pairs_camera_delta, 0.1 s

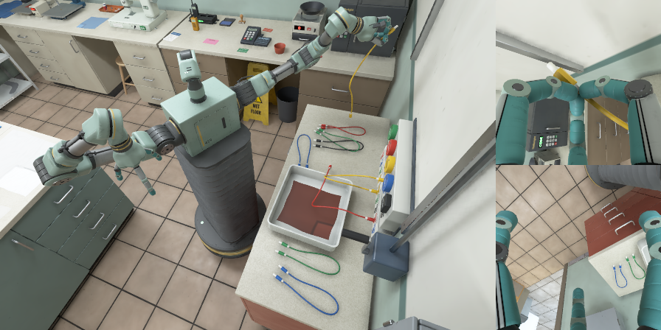R -352 34 882, 8 60 79, 99 -10 -3, 142, tips 0 -82 147, 71 41 147, -71 41 147. L 570 -535 1077, 93 4 37, 4 97 -22, 3, tips 0 10 133, 8 -5 129, -7 -6 134. Base. Camera 1132, -8 -60 -79

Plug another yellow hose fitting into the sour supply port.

R: position x=+0 y=+0 z=+0 rotation rx=+0.0 ry=+0.1 rz=+0.0 | L: position x=+0 y=+0 z=+0 grip=-3 thumb thumb_x=+0 thumb_y=-4 thumb_z=-2 index index_x=+0 index_y=+0 index_z=+0 middle middle_x=+7 middle_y=+5 middle_z=-5 | base forward=+0 left=+0 turn_left=+0.0
